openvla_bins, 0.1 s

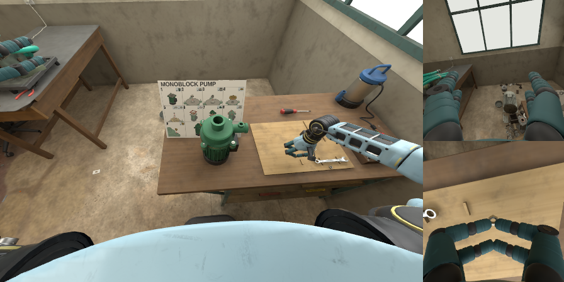R 403 62 692, 0 53 85, -100 -8 5, 3, tips 19 -10 108, 19 10 108, -19 6 108, -19 -6 108. L -456 -193 295, -12 -80 59, 98 -2 18, 112, tips 19 66 131, 19 -66 131, -19 -66 131, -19 66 131. Base. Camera 674, 0 -54 -84

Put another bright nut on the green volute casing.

123 114 121 128 124 121 0 128 128 128 128 128 128 128 128 128 128 128 128 128 128 128 128 128 128 255 128 128 128 128 128 128 128 128 128 128 128 128 128 128 128
